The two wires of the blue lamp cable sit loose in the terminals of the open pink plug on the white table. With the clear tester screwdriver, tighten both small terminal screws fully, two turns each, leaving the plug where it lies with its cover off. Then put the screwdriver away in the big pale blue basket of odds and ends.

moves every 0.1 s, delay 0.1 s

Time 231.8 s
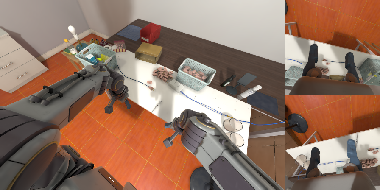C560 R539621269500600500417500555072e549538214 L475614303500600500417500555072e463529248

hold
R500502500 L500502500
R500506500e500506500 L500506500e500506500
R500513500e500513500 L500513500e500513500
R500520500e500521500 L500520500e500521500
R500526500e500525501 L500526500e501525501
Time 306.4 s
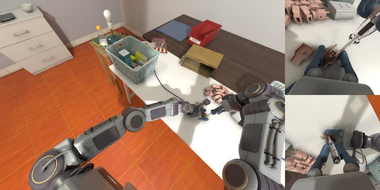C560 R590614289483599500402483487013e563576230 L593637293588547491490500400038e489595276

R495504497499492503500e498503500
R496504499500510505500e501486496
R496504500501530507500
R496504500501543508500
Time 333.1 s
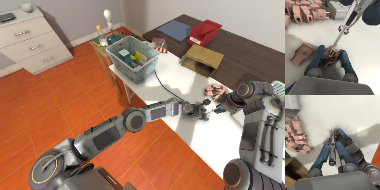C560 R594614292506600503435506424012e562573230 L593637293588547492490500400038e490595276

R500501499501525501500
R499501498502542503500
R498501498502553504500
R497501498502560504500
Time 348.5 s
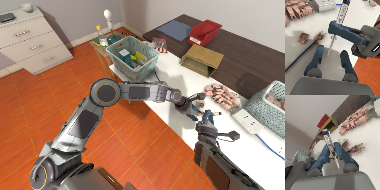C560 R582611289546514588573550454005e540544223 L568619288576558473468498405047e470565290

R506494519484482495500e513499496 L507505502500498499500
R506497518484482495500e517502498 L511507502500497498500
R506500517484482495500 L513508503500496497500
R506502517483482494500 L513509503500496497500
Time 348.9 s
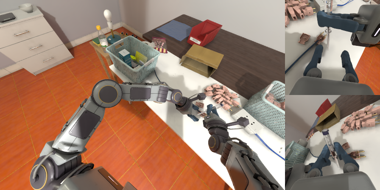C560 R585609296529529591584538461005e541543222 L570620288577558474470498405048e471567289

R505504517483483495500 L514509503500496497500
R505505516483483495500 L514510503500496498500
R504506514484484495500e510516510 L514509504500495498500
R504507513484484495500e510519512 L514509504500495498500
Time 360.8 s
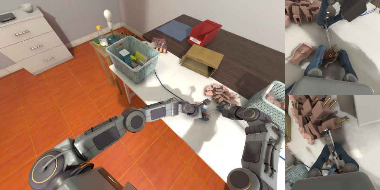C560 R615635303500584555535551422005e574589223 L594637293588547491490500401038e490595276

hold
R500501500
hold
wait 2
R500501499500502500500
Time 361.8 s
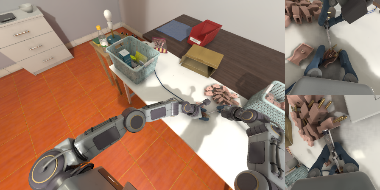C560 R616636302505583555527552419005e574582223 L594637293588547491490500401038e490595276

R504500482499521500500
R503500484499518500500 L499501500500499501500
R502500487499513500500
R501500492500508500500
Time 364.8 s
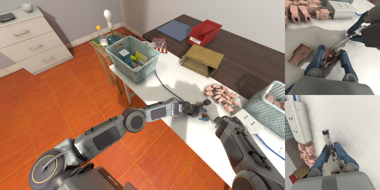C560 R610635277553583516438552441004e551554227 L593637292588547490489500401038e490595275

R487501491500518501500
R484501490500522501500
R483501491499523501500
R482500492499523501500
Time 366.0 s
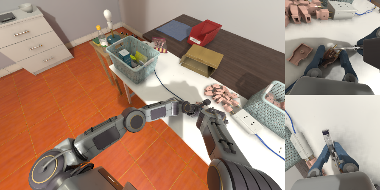C560 R599635272554583487416552481004e543558232 L593637292588547490489500401038e490595276

R503500502500494500500
R507500503500489500500
R507497503500489500500
R505494502500492500500
R504494502499493500500
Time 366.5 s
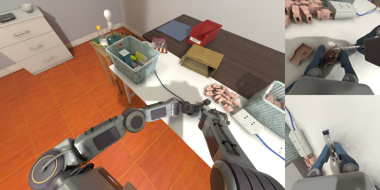C560 R601635272555583491418551474004e544557232 L594637293588547491490500400038e490595276

R506494503499491499500 L500501500500500500510
R510495505498486498500 L500501500500500500509
R512494507497481496500
R513493509497478496500e506494495
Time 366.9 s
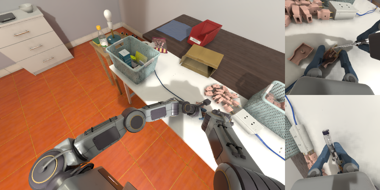C560 R603633273556582496422552465004e544555230 L594637293588547491490500400038e490595275

R512493510497477495500e510494493
R510493510497477495500e510494493 L500499500
R508493511496477495500 L499497500
R506493513496477496500 L499495500
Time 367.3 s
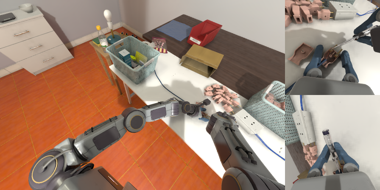C560 R607631276560579509437554444004e546553229 L593637293588547491490500400047e490595276

R505493514496477496500 L498493500500500499500
R503493515497477496500 L498491500
R501493515497477495500 L497490500
R499493516497477495500 L497491500500500499500
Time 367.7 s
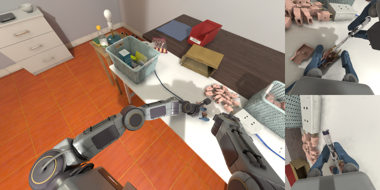C560 R609628281560577521458553426004e547552227 L593635293588547491490500400047e489592277

R497494517497477496500 L496491500500500498500
R495494517496477496500 L496491500499500497500
R493494517496477496500 L496490501
R490494518496477496500 L496491501499500497500
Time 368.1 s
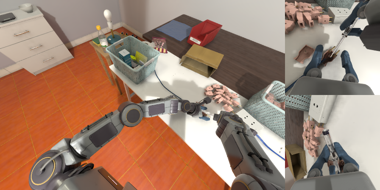C560 R608626287556575534483551416004e547551227 L592632293589545492491500400047e487589280

R488494518497477496500 L496492501500500497479
R489495515498481496500 L496493500
R490496512498485497500 L497494500500500498500
R494498507499491498500
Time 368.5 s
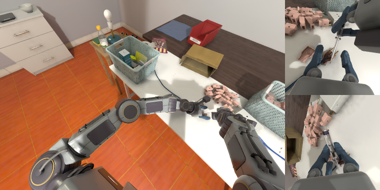C560 R605624293549574545508548412004e546550226 L590629293590542492491500400044e484586283

hold
hold
hold
hold
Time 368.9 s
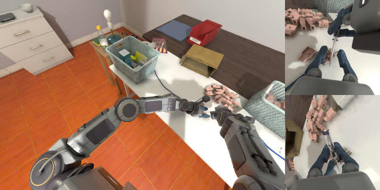C560 R603624294547574548516547413004e546550226 L590628293591541491491500400026e484586283

L500500501500500500490
hold
hold
hold
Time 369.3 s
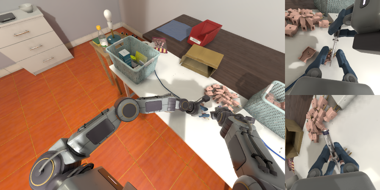C560 R603624294547574548516547413004e546550226 L590628293591541491491500400016e484586283

L500500500500500500484
hold
hold
hold
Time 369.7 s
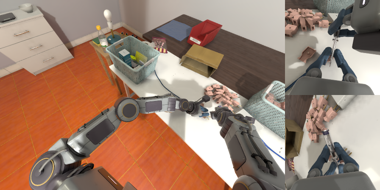C560 R603624294547574548516547413004e546550226 L590628293591541491490500400005e484586283

hold
hold
hold
hold
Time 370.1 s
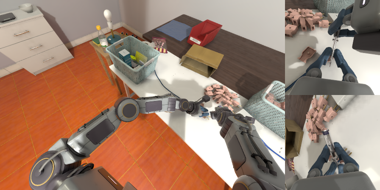C560 R603624294547574548516547413004e546550226 L590628293591541491491500400004e484586283

R500500500500500500514
hold
hold
hold
hold
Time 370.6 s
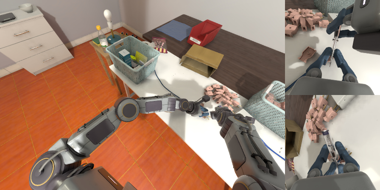C560 R603624294547574548516547413018e546550226 L590628293591541491491500400004e484586283

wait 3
R500500500499500500500
R500500499498501499500
R500500499495504497500e495502503
R499500498492507495500
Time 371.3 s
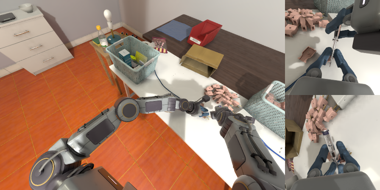C560 R603624294547574547516546413020e546550226 L590628293591541491491500400004e484586283

R499500498489509493500e491509509
R499499498487511492500
R499500497486511491500e490517513
R499499497487511491500
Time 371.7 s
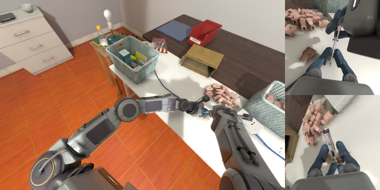C560 R603624294556575534510535407020e543553229 L590628293591541491491500400004e484586283

R498500497489510493500e493519512
R498499498492507495500
R499499499495505497500
hold
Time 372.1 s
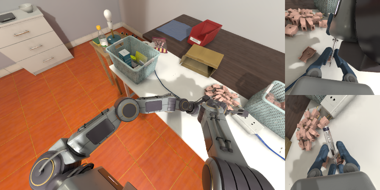C560 R602623293566574517501521402020e540559233 L590628293591541491491500400004e484586283

hold
hold
R500500500500500500480
hold
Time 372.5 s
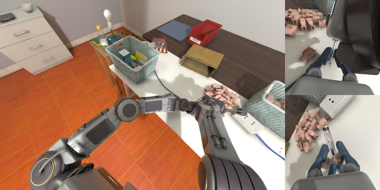C560 R602623293567573514499519402020e539560234 L590628293591541491491500400004e484586283

Re504500500
hold
hold
hold
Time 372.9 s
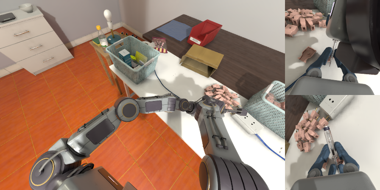C560 R602623293567573513499519402007e540560234 L590628293591541491490500400004e484586283

hold
hold
R500500500
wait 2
L500500500500500500540
L500500500500500500540
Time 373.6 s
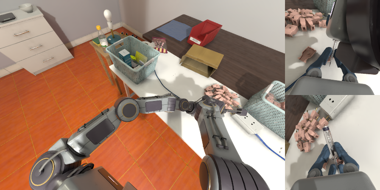C560 R602623293567573514499519402006e540560234 L590628293591541491490500400004e484586283

L500500500500500500540
L500500500500500500540
hold
hold
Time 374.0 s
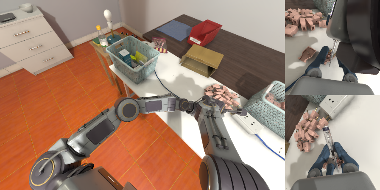C560 R602623293567573514499519402005e540560234 L590628293591541491490500400025e484586283

hold
hold
hold
hold
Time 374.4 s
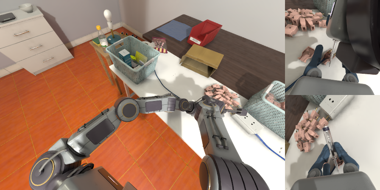C560 R602623293567573514499519402005e540560234 L590628293591541491490500400048e484586283

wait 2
L500500500500500496484
L500500500499500492472
L499500500499500486500
L499500500498500481473
L499500501498500481500
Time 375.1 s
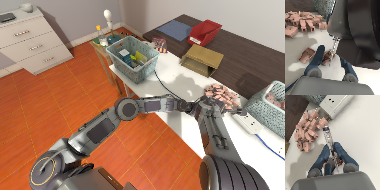C560 R602623293567573514499519402005e540560234 L590628293594534491490500400035e483588284

L499500501498500485500
L499499501499500491500
hold
L500500500500500498500
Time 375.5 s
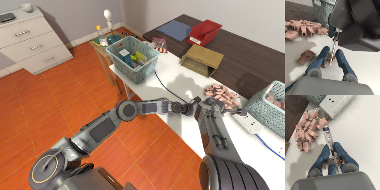C560 R602623293567573514499519402005e540560234 L590628294598516490490500400016e481596285

L500500500500500499484
hold
hold
hold
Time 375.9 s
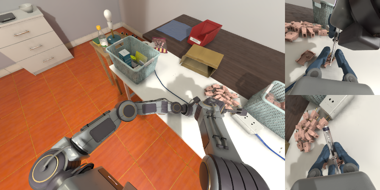C560 R602623293567573514499519402005e540560234 L590628294599514490490500400009e481597285

hold
hold
hold
hold
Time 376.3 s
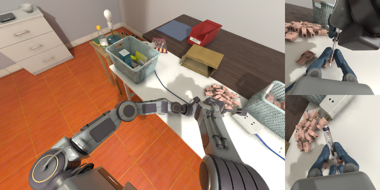C560 R602623293567573514499519402005e540560234 L590628294599514490490500400004e481597285

R500500500500500499513
hold
hold
hold
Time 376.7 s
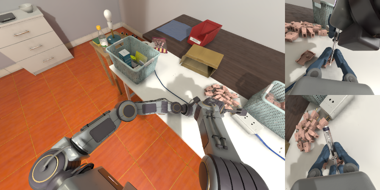C560 R602623293568572514499519402008e540560234 L590628294599514490490500400004e481597285

L500500500
hold
R500500500500500498500
R501499500500501495500
R501499500499502489500e493511506
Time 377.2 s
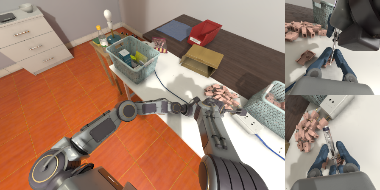C560 R602623293568572514500519402019e540561234 L590628294599514490490500400004e481597285

R502498500500503484500e494516508
R501499500500503482500e496521510
R501498500500503483500e499521507
R501499499500503488500
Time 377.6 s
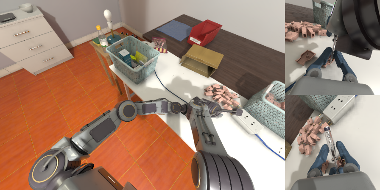C560 R603623293579561512500519402019e538565237 L590628294599514490490500400004e481597285

R501499499500502493500
hold
hold
R500500500500500500481
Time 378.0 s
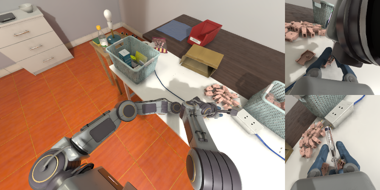C560 R603622293585552509499519402019e538569238 L590628294599514490490500400004e481597285

hold
hold
hold
hold
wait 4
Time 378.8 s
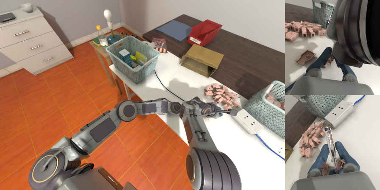C560 R603622293585552509499519402010e538569238 L590628294599514490490500400004e481597285

hold
hold
hold
hold
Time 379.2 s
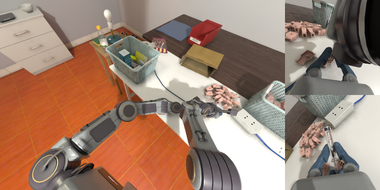C560 R603622293585552509500519402006e538569238 L590628294599514490490500400004e481597285

hold
L500500500500500500540
L500500500500500500540
L500500500500500500540
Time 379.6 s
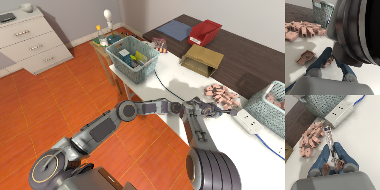C560 R603622293585552509499519402005e538569238 L590628294599514490490500400008e481597285

L500500500500500500537
hold
hold
hold
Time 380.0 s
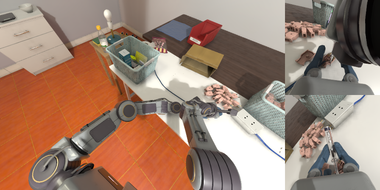C560 R603622293585552509499519402005e538569238 L589628294599514490490500400042e481597285

hold
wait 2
R503499502499496500500
R506499504499492500500e512491495
R510499507500486501500e520483490 L501501500500500502500
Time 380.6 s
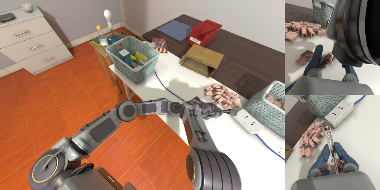C560 R603622293585552510500518402005e538569238 L589628294599514490490500400048e481597285

R512498510500481502500e524478487 L502503500501500504500
R512499512500478502500 L503505499501500507500
R511499512500476502500 L503507499501500510500
R510500512500476503500 L503509499501500511500
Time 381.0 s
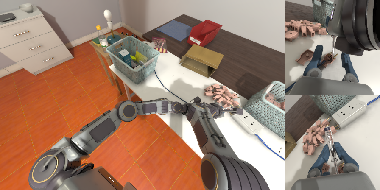C560 R607622296581553526519518403005e545563234 L590629294598518490490500400048e482596285

R509500511500476503500 L502509500501500512500
R507501512500476503500 L503509500501500512500
R503501512500477502500 L503508499501500512500
R497502513500477502500e511494490 L503508499501500512500
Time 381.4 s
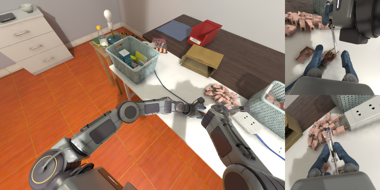C560 R610622300569555547545518412005e552558229 L591632293595531490490500401048e484593283

R493501514500476502500e507496494 L502508499501500511500
R490502514500476502500e504498496 L501507500501499510500
R489501514500476502500e505500498 L501505500501499508500
R488502513499476503500e506503498
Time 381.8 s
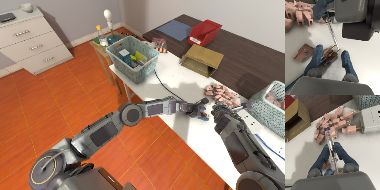C560 R609623305553557563566519428005e555556227 L592635293590543491490500401048e487592280

R487502512499476503500e507506500
R486502511499476502500e508509501
R485502510500476502500e508512502 L500500500
R485503509500476502500e510515502
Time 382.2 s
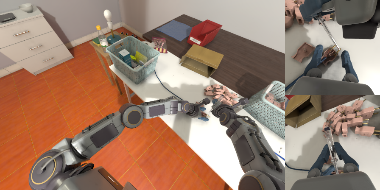C560 R605623309532559575583521448005e557558227 L592635293588547492491500400048e488591279

R484503507500476502500e512518503
R483503506499477502500e514520503
R483503505499477502500e515523502
R482503504499476503500e519528499
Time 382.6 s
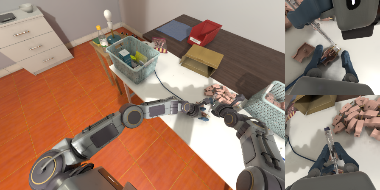C560 R599624312509559580594523473005e560563228 L592635293588547492491500400048e488591279

R483503503500477502500e519531499
R485502502500480502500e519533498
R488502500500484501500
hold
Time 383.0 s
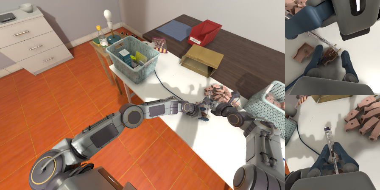C560 R594625313486559579597525498005e566573227 L592635293588547492491500400048e488591279

hold
hold
hold
L500501500
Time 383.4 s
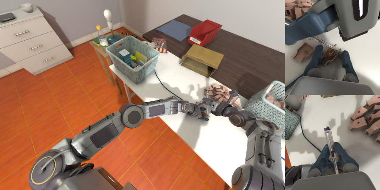C560 R592625313480559578597525506005e569577227 L592635293588547492491500400048e488591279

L501503500
R499501500500499500500 L502505499
R498503500500498500500 L503506499
R497506500501496500500 L502505499
R497507500502496499500 L502504499
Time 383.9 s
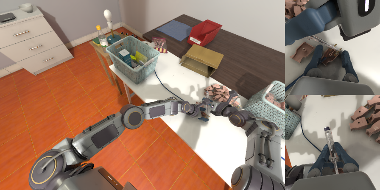C560 R591626313479560578596525507005e569578227 L592637293588547492491500400048e488593278

R498508500502496499500e503516500 L501502500
R498506500501497499500e501514501
R498504500e501511501
Re500504500
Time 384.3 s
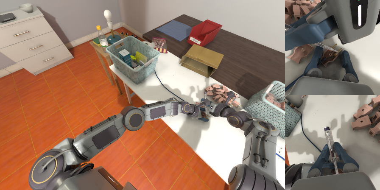C560 R591628313476558578596524511005e570583227 L593637293588547492491500400048e489594277

hold
L500501500500500500494
hold
L500501500500500500492
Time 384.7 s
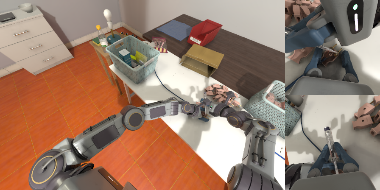C560 R590628313476558577596524512005e570583227 L593637293588547492491500400048e489593277

hold
hold
hold
L500501500500500501496
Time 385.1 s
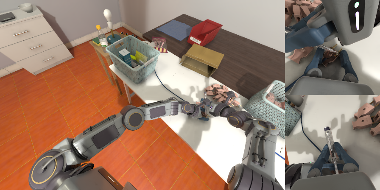C560 R590628313476558577596524512005e570583227 L593637293588547492491500400040e489593277

hold
hold
hold
L500501499500500500494
